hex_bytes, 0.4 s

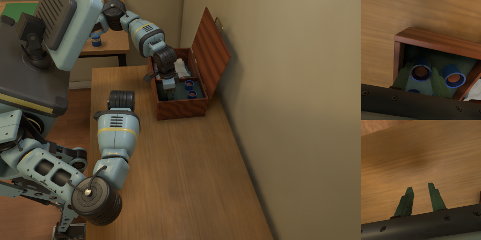R -132 819 610, 0 100 0, -17 0 98, 32. L 15 855 906, 13 99 2, -16 0 99, 40. Base. Camera 959, 5 74 67, 100 -7 0

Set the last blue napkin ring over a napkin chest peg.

800800800800800800B608008008008008008007F0800800800
